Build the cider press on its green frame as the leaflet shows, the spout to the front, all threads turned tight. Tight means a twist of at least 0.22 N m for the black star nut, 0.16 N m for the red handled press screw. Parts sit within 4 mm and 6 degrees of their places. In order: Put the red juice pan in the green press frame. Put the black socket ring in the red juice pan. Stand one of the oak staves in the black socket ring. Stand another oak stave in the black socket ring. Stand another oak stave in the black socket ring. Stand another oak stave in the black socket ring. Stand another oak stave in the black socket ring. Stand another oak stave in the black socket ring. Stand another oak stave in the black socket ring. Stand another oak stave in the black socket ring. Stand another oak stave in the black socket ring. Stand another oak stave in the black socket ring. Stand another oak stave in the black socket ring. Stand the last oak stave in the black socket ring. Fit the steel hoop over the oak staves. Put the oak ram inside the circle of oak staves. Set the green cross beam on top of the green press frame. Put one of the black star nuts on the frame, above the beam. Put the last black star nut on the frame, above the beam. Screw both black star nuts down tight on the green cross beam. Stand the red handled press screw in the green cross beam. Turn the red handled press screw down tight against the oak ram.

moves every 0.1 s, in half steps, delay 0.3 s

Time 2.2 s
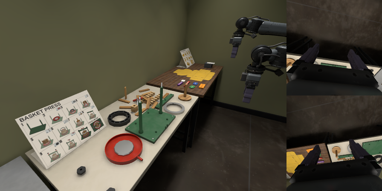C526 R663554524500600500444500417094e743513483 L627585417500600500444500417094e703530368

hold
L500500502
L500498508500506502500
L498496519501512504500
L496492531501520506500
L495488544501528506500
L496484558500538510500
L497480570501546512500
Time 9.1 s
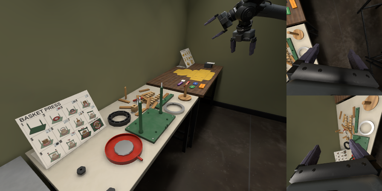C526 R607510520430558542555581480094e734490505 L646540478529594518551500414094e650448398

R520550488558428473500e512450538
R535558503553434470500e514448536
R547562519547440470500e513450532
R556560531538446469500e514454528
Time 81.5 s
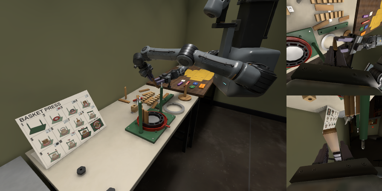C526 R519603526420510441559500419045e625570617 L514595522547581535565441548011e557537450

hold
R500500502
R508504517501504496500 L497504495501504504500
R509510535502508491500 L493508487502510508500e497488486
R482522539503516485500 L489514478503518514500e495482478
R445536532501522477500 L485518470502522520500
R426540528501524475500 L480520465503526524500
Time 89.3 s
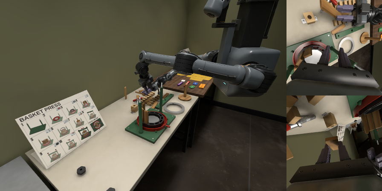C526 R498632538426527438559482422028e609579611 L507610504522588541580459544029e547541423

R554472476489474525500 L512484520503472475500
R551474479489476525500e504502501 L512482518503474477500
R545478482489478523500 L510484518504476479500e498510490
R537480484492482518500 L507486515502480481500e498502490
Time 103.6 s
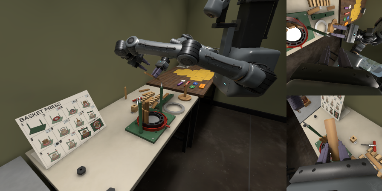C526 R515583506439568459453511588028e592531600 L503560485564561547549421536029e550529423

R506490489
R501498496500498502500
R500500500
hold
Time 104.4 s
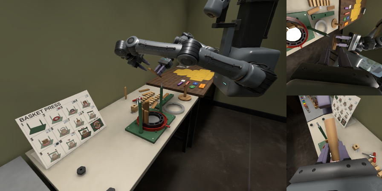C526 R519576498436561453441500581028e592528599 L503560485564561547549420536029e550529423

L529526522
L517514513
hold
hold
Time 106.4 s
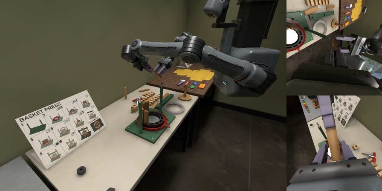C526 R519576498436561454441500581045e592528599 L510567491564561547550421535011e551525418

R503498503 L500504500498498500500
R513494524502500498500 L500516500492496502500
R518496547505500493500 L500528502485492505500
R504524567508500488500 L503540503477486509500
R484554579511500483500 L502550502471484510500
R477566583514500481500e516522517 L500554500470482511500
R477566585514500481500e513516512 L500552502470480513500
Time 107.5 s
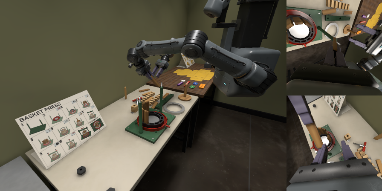C526 R517588521447575461441500581045e600534606 L511582492550578537548440563011e554519421

R477564585515500483500 L502550502475476518500
R479564584515502483500 L503550503477478517500
R479564584514502481500 L500550502479476517500
R477562585512500481500e472500483 L500550500479476517500
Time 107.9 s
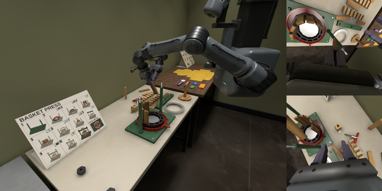C526 R513601537456584468442501581045e600538607 L511592492538588528542456579011e556516425

R477562585513500483500 L500550502479476517500
R478562587515502483500 L503550503479476517500e497516525
R480562586515502483500 L505550503479474519500e492522522
R477560585515500483500e450520468 L502548502481476518500e492526520
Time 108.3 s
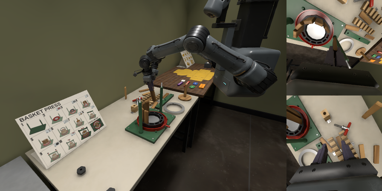C526 R508617558471593478442501581045e594539605 L511605492520597516529478593011e558515429

R479562584515500483500e445532463 L502552502487482515500e490530519
R479564584515500483500e441536453 L502548502492488510500e488530511
R477564585515502483500e435546442 L502528500
R480562578513502483500e432558429 L500508500
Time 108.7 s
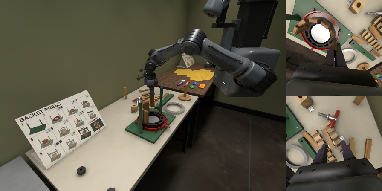C526 R503631577484598488442501582045e585542598 L512616493505600504512496599010e557520434

R485560554510500488500e443554436
R490554529507500494500e466548454
R497534513e488532480
hold
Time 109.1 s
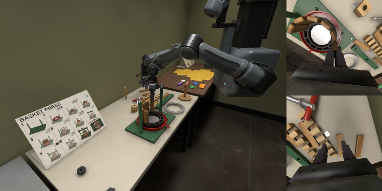C526 R498645595497600497443501582045e570552586 L512623493500600500507500600010e555524435

hold
hold
hold
R500504498 L500502500
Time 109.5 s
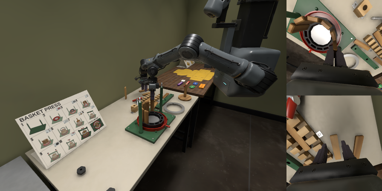C526 R497652599500600500443500582045e566559580 L513623493500600500507500600010e555524435

R500518498500498500500 L500512500500500502500
R500536498 L500524498e490520500
R502544498 L500530498e487528497
R500544498 L500530498e487528499
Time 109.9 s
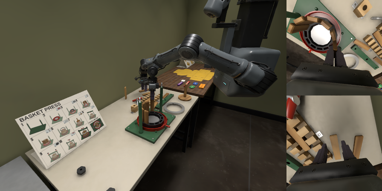C526 R497652599500600500443500582045e566559580 L512623493500600500507500600010e555524435

R500540500 L500532500
R500536500500500500500 L500532500
R500522500 L500520500
R498508498 L500506500
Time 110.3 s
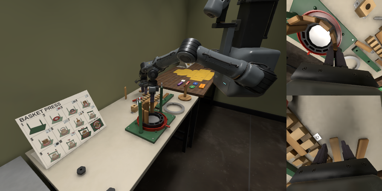C526 R497661599500600500442500582045e565565577 L512629493500600500507500600010e553529435

hold
R498500500500500500460
R500500500500500500460
R500500500500500500460
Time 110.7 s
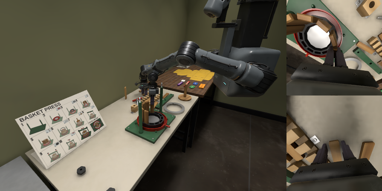C526 R497666599500600500442500582045e564569575 L512633493500600500507500600010e552532435

hold
hold
R502500500500500500463
hold
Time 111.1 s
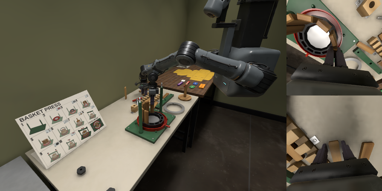C526 R497666599500600500442500582045e564569575 L512633493500600500507500600010e552532435

hold
hold
hold
hold
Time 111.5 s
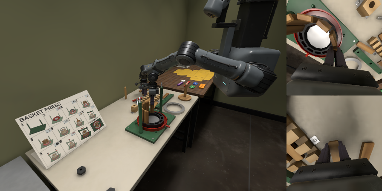C526 R497666599500600500442500582028e564569575 L512633493500600500507500600010e552532435

hold
L500502500498498500513
hold
L500502500500500500500
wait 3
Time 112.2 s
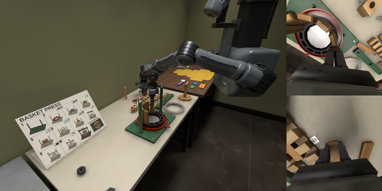C526 R497666599500600500442500582028e564569575 L512633493500600500506500600010e552532436

R500484498 L498484500502500502506
R500454498 L498456500505498503500
R499438488496508499500 L497438503509494504500
R499444467491522496500 L493438506520488506500
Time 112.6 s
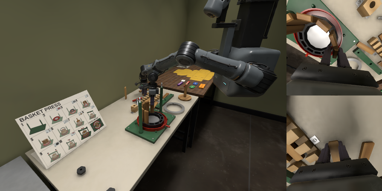C526 R497666599500600500442500582028e564569575 L512633493500600500507500600029e552532435

R502458451488530492500 L491444506528484508500
R502468442488534490500 L491448504530482508500
R500472445488534490500 L491450506530484506500
R501472449488534490500 L490450508530484506500
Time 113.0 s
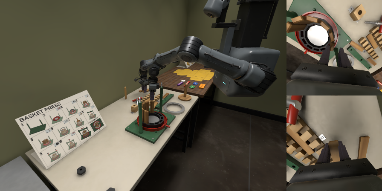C526 R497655596501600497449503586028e565561578 L512622494496600508502492600029e552526427

R501474449488532490500e494486491 L491450506532484505500
R501474449488532490500e497482495 L491450506532484505500
R501474447487532488500e496480489 L491450506531484504500
R501474449489532486500e491480488 L491448508533486503500
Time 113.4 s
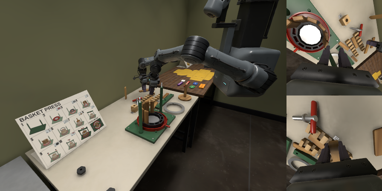C526 R497648584506599487473514595028e563559575 L509611495488595530490469595029e551524410

R501472449489532486500e496484489 L491448506533486501500e507512439
R501472449489532486500e496484491 L493450504531488502500e509510445
R501472449491532486500e498482490 L493456506527490502500
R501474449490530484500e496482489 L495468503522492499500
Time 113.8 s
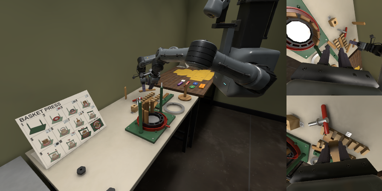C526 R497642571510596475502525597028e562555573 L507598497479583552480444580029e552526394

R501472449490530484500e496486489 L497476503514494499500
R501472449492530483500e497488486
R501472449492530481500e494486491
R499472449490530480500e495484487
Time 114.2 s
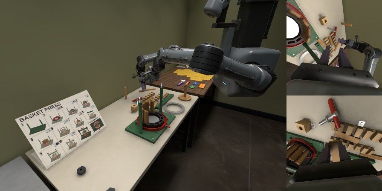C526 R498636559514593465528530591028e561551571 L506589497474572565474430567029e554529384

R499472449491530479500e495486487
R501472449491530479500e496496489
R501472449491528479500e496496491
R501472449493528479500e497494488
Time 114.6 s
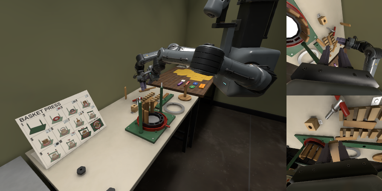C526 R497629548517588456553530579028e560548569 L506588497474571565474430566029e554529383

R501472449493528477500e497494488
R499472449493526477500e496494489
R501472449493526477500e497498486
R501470449493526475500e496498489
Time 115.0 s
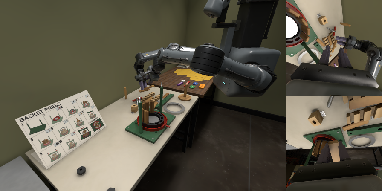C526 R498623536520582447573523564028e560547566 L506588497474571565474430566029e554529383

R500474453495524477500e500496490
R499478459495520478500e499496494
R499480467496516482500
R501484475497512486500
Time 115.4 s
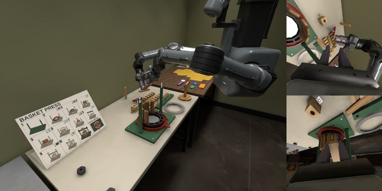C526 R498617525524575439588511547028e559546564 L506589497474571565474430566029e554529383

R501490484496508493500
hold
hold
hold
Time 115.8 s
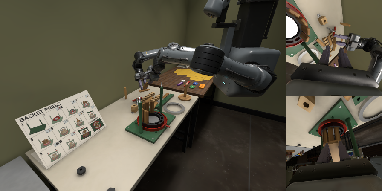C526 R498613518525571434593501537028e558545562 L506588497474571565474430566029e554529383

hold
L495516515502500500500
L488530531
L487536535500502502500
L488530531
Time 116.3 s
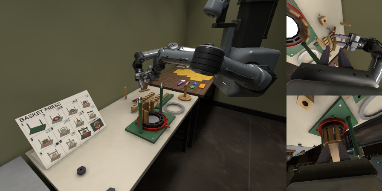C526 R498613518525570434593501536028e558546562 L506588497474571565474430566029e554529383

L494520518
hold
hold
L500498498500500500470
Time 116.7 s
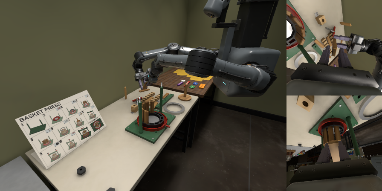C526 R498613518525571434593501536028e558546562 L503595504474570566475429566029e551533390

hold
L500500500
hold
hold
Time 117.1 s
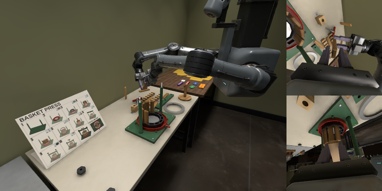C526 R498613518525570434593501536028e558546562 L503596505474570566475429566029e550534391

hold
R500500500500500500517
hold
hold
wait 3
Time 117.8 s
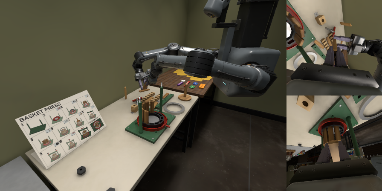C526 R498613518525571434593501536028e558546562 L503596505474570566475429566011e550534390

R499498504
R493488526503504497500
R489480552507508496500 L500498500
R493496573513516495500e510484518 L503492497492506502500
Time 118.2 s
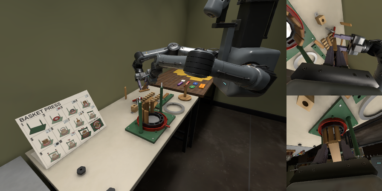C526 R498613518525571434593501536045e558546562 L503596505474571566475429566011e550534391

R500522586519526492500e519496541 L507488494483512506500
R503534589522530489500e517502541 L510484492477518507500
R503534589521530491500 L514480489473522508500
R500534588521532491500 L514480487471524508500
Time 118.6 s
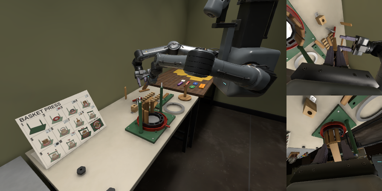C526 R496611528522574436595497530045e559543563 L503596504475572565477431568011e550532391

R501534590521532491500e517506541 L516484486471524506500
R501532590519532494500 L517486486470524504500
R501532590518532496500 L519488486472526504500
R501534590518534496500 L521494483472526504500
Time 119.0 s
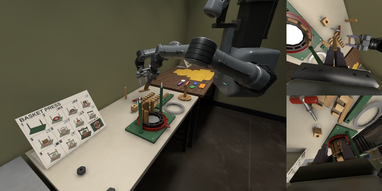C526 R497618548514582444599487505045e563544572 L506592502480582554493444583011e553523397

R500532588518534496500 L523496481472526502500
R501532590516534497500 L524500480473528500500
R499530590516534497500 L524504480475528499500e521468541
R501532590514536499500 L524508480475528499500
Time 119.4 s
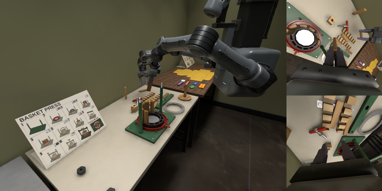C526 R497625565506588452597484482045e567547580 L510589499485590540509461592011e557514406

R501532590514536499500 L523510481475530497500
R501532592513536501500 L523514483474528495500
R498530588513536501500 L519522484476528495500
R501532592513536501500 L517550486478526494500
